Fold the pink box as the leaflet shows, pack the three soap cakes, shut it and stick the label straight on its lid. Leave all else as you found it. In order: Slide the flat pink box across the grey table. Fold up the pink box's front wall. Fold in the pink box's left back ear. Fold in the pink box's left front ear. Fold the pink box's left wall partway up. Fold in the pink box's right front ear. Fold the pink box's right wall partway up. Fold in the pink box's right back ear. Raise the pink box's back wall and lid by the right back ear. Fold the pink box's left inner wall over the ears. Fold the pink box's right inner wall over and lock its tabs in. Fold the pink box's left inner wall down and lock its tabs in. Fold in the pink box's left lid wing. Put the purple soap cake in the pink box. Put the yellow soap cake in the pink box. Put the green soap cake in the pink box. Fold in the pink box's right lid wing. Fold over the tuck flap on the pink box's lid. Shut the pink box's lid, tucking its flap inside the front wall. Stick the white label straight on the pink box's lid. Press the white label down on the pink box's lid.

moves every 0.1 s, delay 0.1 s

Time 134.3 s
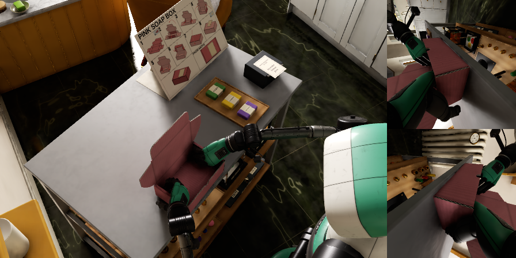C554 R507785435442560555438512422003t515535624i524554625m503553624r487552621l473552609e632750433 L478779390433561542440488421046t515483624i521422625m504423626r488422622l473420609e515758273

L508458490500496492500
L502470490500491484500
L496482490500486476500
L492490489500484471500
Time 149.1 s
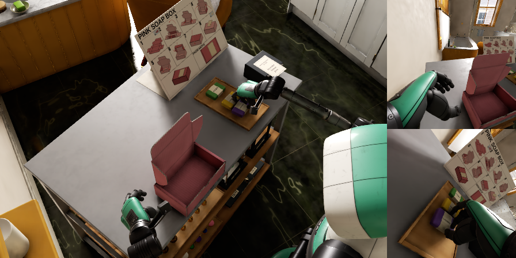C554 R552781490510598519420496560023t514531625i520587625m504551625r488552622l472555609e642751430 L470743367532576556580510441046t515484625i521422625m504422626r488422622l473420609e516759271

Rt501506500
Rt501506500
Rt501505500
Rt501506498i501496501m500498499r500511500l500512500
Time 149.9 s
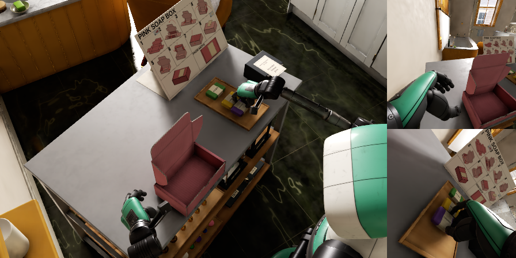C554 R553781490510598519421496561015t515537624i520588625m505547623r488562622l472565609e642751430 L470743367532576556580510441046t515484625i521422625m504422626r488422622l473420609e516759271

Rt501506498i501494500m500501500
hold
Rm500501501
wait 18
R501509501
R501496501
R501481501
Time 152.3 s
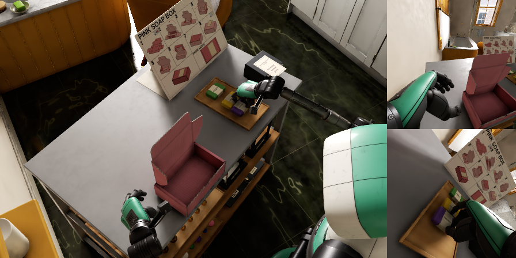C554 R553780490512598518421498561012t515540623i520585625m505548624r488562622l472565609e641751431 L470744368532576556580510441046t515484625i521422625m504422626r488422622l473420609e516759271

R500469501
R501467499t500504499i500498501l500499500
R501479499t499496502i500498501m500501501r500497500l500497500
Rt499498502i500495501r500495500l500494500
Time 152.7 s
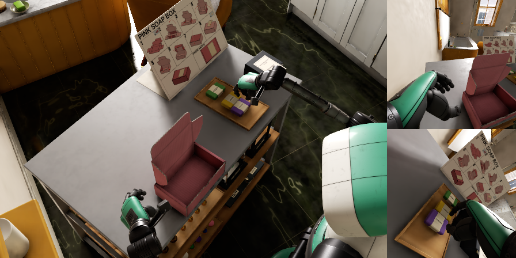C554 R553769490512598517421500561008t516542623i521581626m504549625r488562622l472564609e640748434 L470743368532576556580510441046t515484625i521422625m504422626r488422622l473420609e516758271

Rt499499502i500495500r500495500
R500501500t500503501i500494500r500494500l501494500
Rt500503500i500493500r500495500l501494500
Ri500494500r500494500l500494500
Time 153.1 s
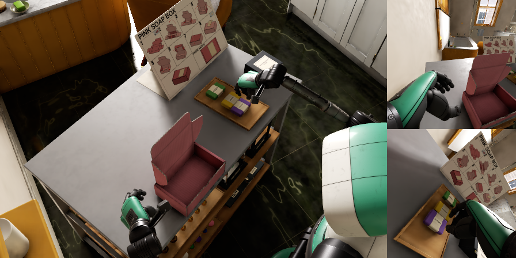C554 R553769490513598517421500561006t515542625i521574626m504550626r488555622l472556609e639747434 L470744368532576556580510441046t515484625i521422625m504422626r488422622l473420609e516758271

R500500500500499500500t500493499i500485499m500507499r500505500l500504500
R500500500500497500500t500486500i500493500m500513500r500511500l501509500
R500500500500494500500t500482500i500502500m500517500r500518500l501514500
R499500500500489500500t500481500i500513500m500518500r500518500l500518500
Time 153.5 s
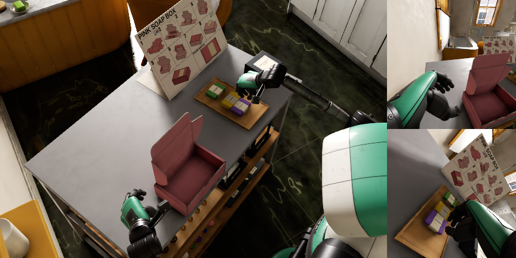C554 R553769490512598517418500557018t515531625i521565626m504562626r488563622l473563610e640747434 L470744368532576556580510441046t515484625i521422625m504422626r488422622l473420609e516758271

R499500501501484500500t500481500i500517500m500518500r500518500l500515501
R498499501501482501500t500481500i500518500m500516500r500513500l499522499
R498500500501482501500t500481500i500518500m500519500r500518500l500517498
R499500500501483500500t500481500i500518500m500520500r500518500l500516496
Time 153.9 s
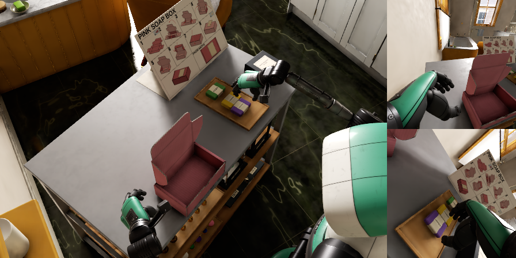C554 R552769490507598521406499535062t515508625i521587626m504583626r488584622l472587609e642745435 L470744368532576556580510441046t515484625i521422625m504422626r488422622l473420609e516758271

R499500500501483500500t500484499i500515500m500519500r500516499l501512496
R498499501501482501500r500512499
R498499501501482501500t500495499l500505498
R499500501501482500500i500501500l499503498
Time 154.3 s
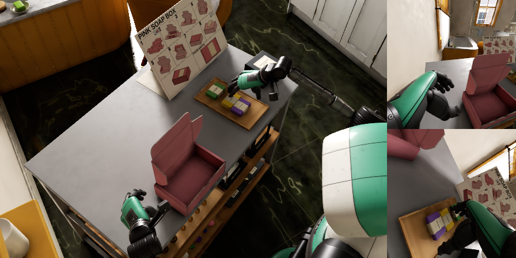C554 R551769490501597523401498512094t515493624i521602625m504602626r487601622l473599605e643744436 L470744368532576556580510441046t515484625i521422625m504422626r488422622l473420609e516759271

R499500500501482500500
R499500500501482500500
R498500501501482500500
R498500501500482500500
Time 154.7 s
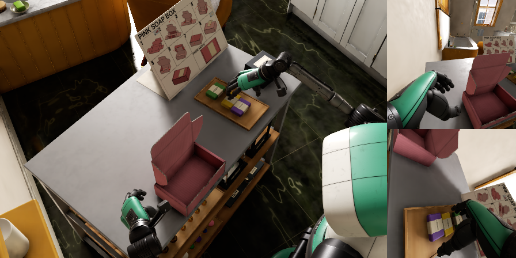C554 R550769491494597524402499482096t515491624i521602625m504602626r487603621l473598606e640742437 L470744368532576556580510441046t515484625i521422625m504422626r488422622l473420609e516759271

R498500500500482500500
R499500500501483500500
R499500501501483500500
R499501501501482500500
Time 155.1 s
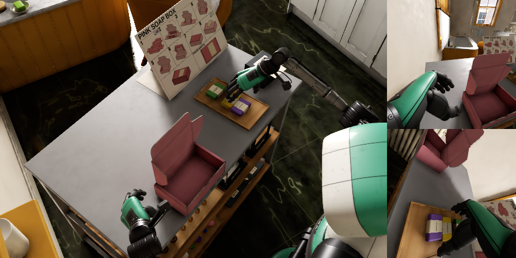C554 R549769491489597523408499460096t515491624i521602625m504602626r487603621l473598606e636741439 L470744368532576556580510441046t515484625i521422625m504422626r488422622l473420609e516759271

R499503501501482500500
R500505501501482500500
R501507500501482500500
R500507500501483500500
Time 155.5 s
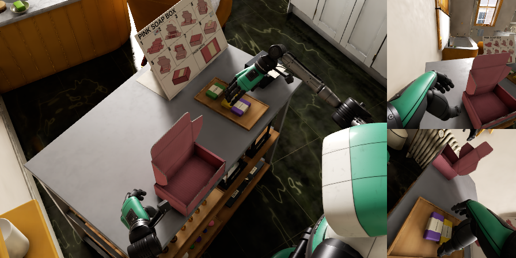C554 R549771491482596520425499434096t515491624i521602625m504602626r487603621l473598606e628738441 L470744368532576556580510441046t515484625i521422625m504422626r488422622l473420609e516759271

R501507500501484500500
R500505500501487500500
R500504500501491500500
hold
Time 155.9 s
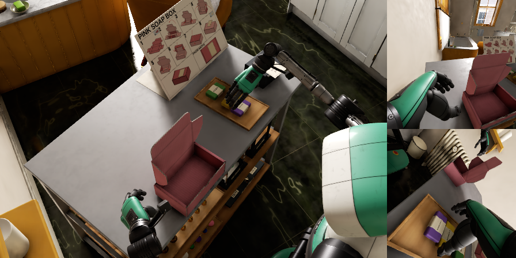C554 R549774491478596517439500421096t515491624i521602625m504602626r487603621l473598606e623736441 L470744368532576556580510441046t515484625i521422625m504422626r488422622l473420609e516759271

R500500500500499500500
hold
hold
R502507499
R504514498
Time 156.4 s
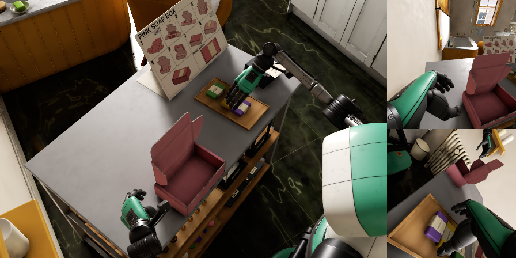C554 R549774491478596517440500420096t515491624i521602625m504602626r487603621l473598606e623736441 L470744368532576556580510441046t515484625i521422625m504422626r488422622l473420609e516758271

R504518499
R502519499
R501517499
R500512500
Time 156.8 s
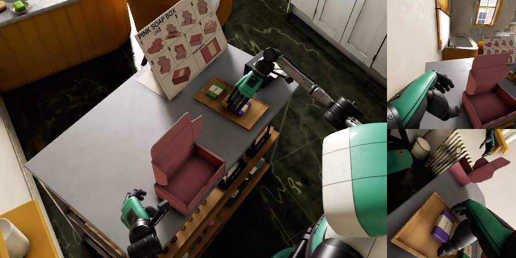C554 R550782490478596517440500420096t515491624i521602625m504602626r487603621l473598606e623739440 L470744368532576556580510441046t515484625i521422625m504422626r488422622l473420609e516759271

R501506500
R501502500
hold
hold
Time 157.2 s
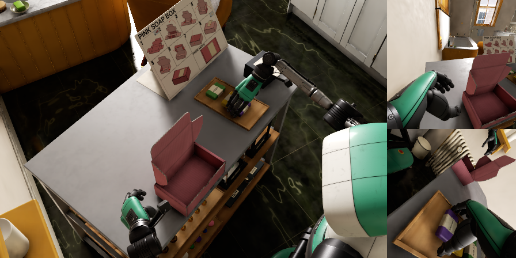C554 R550784491478596517440500420096t515491624i521602625m504602626r487603621l473598606e623739440 L470744368532576556580510441046t515484625i521422625m504422626r488422622l473420609e516759271

Rt500504501i500499500m500498500r500497500l500496502
Rt500507501i500497500m500496500r500494500l500494503
Ri500496500
Rt500504500i500496500m500496500r500494500l500496502
Rt500502500i500496500m500496500r500494500l500497501
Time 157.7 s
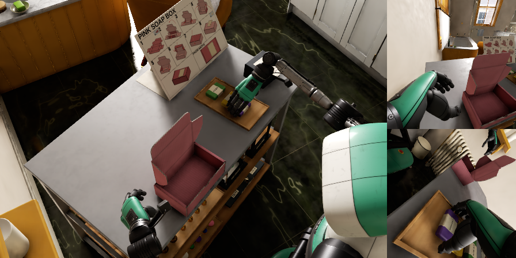C554 R550784491478596517440500420087t515497625i521599626m504599626r488598621l473593608e623739440 L470744368532576556580510441046t515484625i521422625m504422626r488422622l473420609e516759271

Rt500502500i500496500m500496500r500494500l500496501
Rt500503500i500496500m500496500r500494500l500496500
Ri500496500m500495500r500494500
Rt500502500i500496500r500495500l499501499
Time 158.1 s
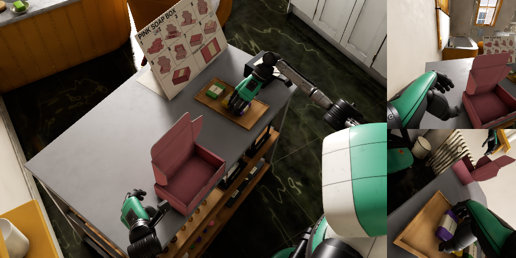C554 R550784491478596517440500420079t515500625i521594626m504594626r488591621l473585610e623739440 L470744368532576556580510441046t515484625i521422625m504422626r488422622l473420609e516759271

Rt500503500i500496500m500495500r500495500
Rt499498500i501500500m500495500r500495500l499503498
Rt499499500m499500500r500500501l499505498
Rt500507500i500497500m500500499r500502500
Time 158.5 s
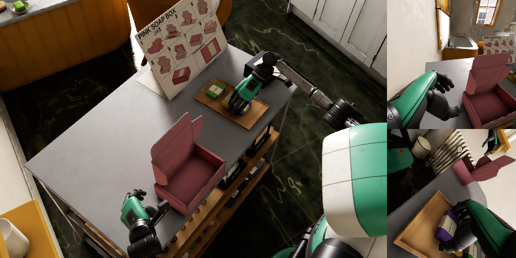C554 R550784491478596517440500420077t515499625i521591626m504589626r487585621l473583611e623739440 L470744368532576556580510441046t515484625i521422625m504422626r488422622l473420609e516759271

Rt500517500i499493500m500499499
Rt500519500i499491500m500496499r500501500
Rt500516501m500494500r500498500
Rt500516500i500488500m500491500r500495500l499502499
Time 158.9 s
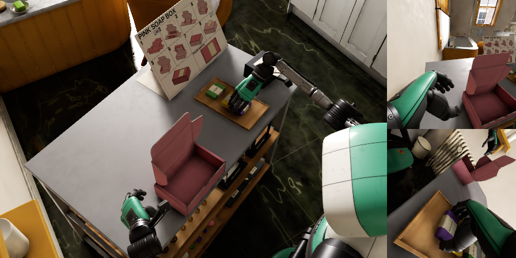C554 R550784491478596517440500420073t515503625i521591625m504591625r487587622l473584611e623739440 L470744368532576556580510441046t515484625i521422625m504422626r488422622l473420609e516759271

Rl499502499
Rt500517500l499502499
Rm500493500r500499500l499503498
R500497500
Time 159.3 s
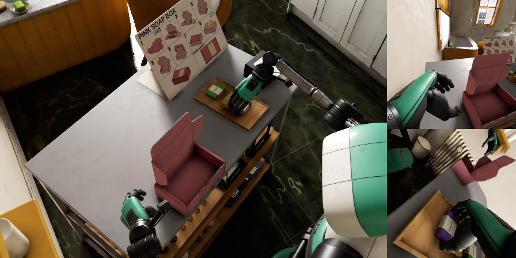C554 R550784491478596517440500420073t515502625i521590625m504590625r487584621l473582611e623739440 L470744368532576556580510441046t515484625i521422625m504422626r488422622l473420609e516759271

R500484500
R500470500
R500464500
R500468499
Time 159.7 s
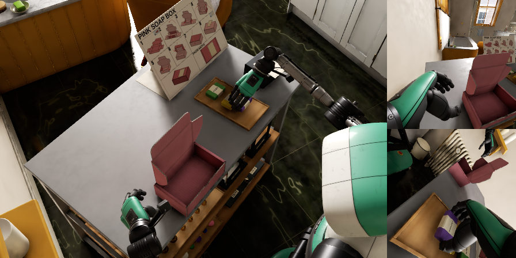C554 R550774491478596517440500420073t515502625i521590625m504590626r487584621l473582611e624737441 L470744368532576556580510441046t515484625i521422625m504422626r488422622l473420609e516759271

R500480500
R500493500
hold
hold
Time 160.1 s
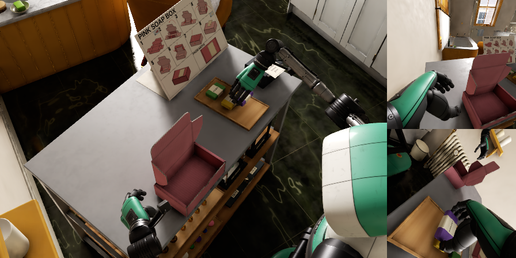C554 R550769491478596517440500420073t515502625i521590625m504590626r487584621l473583611e624735442 L470744368532576556580510441046t515484625i521422625m504422626r488422622l473420609e516759271

R496498489
R491496477
R484493462
R478491450
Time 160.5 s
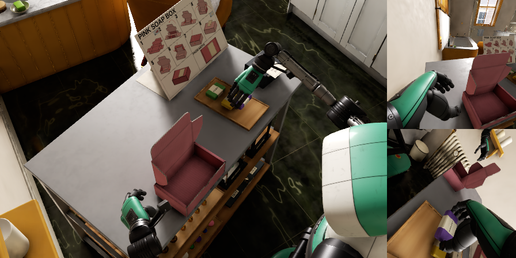C554 R547768484478596517440500420073t515502625i521590625m504590626r487584621l473583611e625737441 L470744368532576556580510441046t515484625i521422625m504422626r488422622l473420609e516759271

R475491442
R474491440499501500500
R473491441
R471492443
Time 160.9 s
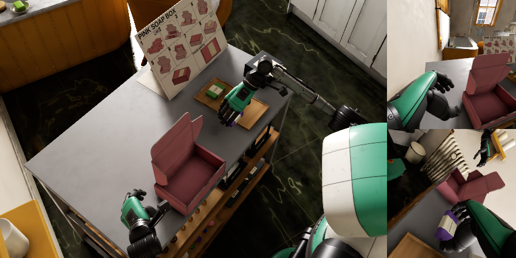C554 R535764457479596517439501421073t515502625i521590625m504590626r487584621l473583611e627745436 L470744368532576556580510441046t515484625i521422625m504422626r488422622l473420609e516759271

R467495445
R464498446
R462500447
R461501448
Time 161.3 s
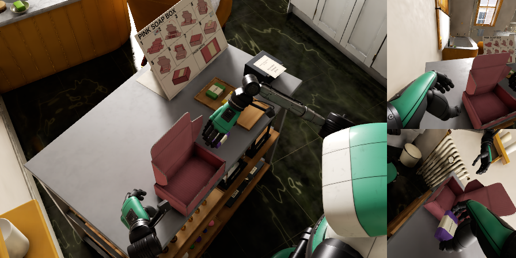C554 R519763433479596517439500421073t515502625i521590625m504590626r487584621l473583611e616749432 L470744368532576556580510441046t515484625i521422625m504422626r488422622l473420609e516759271

R463503452
R467507457
R477518470
R488529484
